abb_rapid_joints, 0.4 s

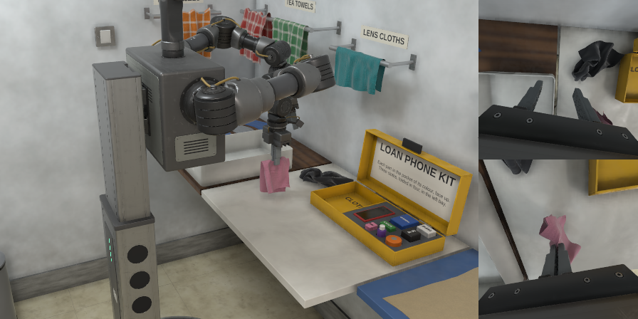R joints 96 -13 -109 88 -69 7 5, 437 78 923, 0 0 -100, 11 -99 0, 3. L joints 103 34 -112 96 -65 -3 -37, 606 258 982, 25 -4 -97, -16 -99 0, 60. Torso joints 770. Base. Camera -403 -1389 1648, 39 83 -39, 90 -43 1
T_ROB_R: MoveAbsJ [96.3,-13.2,-109.3,88.1,-69.4,6.8,5.2], vmax, fine, tool0;
T_ROB_R: g_MoveTo 2.9;
T_ROB_L: MoveAbsJ [102.6,34.1,-111.7,96.1,-65.2,-3.0,-37.4], vmax, fine, tool0;
T_ROB_L: g_MoveTo 59.6;
Set_torso [770.2];
Set_base [0.0,0.0,0.0];

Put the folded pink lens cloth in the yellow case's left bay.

T_ROB_R: MoveAbsJ [97.5,-9.5,-110.5,93.0,-67.4,6.2,-5.1], vmax, fine, tool0;
T_ROB_R: g_MoveTo 5.6;
